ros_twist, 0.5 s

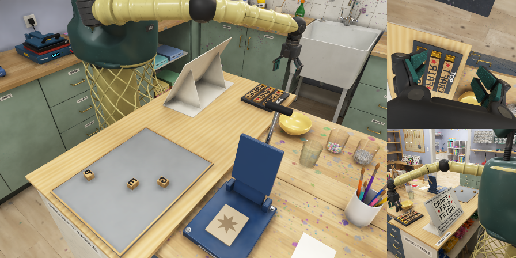R 870 262 136, 1 0 -100, 99 -14 1, 103. Base. Camera 1159 -1075 770, -42 66 -62, 84 54 0

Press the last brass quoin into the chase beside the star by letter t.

twist: {linear: {x: -0.002, y: 0.000, z: 0.110}, angular: {x: 0.00, y: 0.00, z: 0.00}}
gripper: {position: 0.112}
cmd_vel: {linear: {x: 0.000, y: 0.000}, angular: {z: 0.000}}
